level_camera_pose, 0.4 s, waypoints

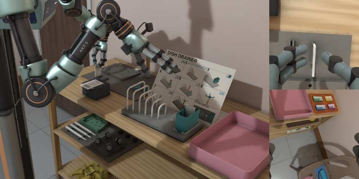R 79 375 924, 65 75 -8, 43 -45 -78, 126, tips 0 -75 146, 12 74 147, -12 74 147. L -221 721 1864, -23 95 -20, -72 -2 70, 22, tips 0 20 145, 12 -19 147, -12 -19 147. Base. Camera 1606, 1 43 90, 100 -1 0
R520594481565575492543455422126t500500500i500500500m500500500 L445680716477595480428498570022t500500500i500500500m500500500 B500500500

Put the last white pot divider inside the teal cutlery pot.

R520594481565576492543455422126 L445680716477595480428497570010t500494500i500507500m500507500
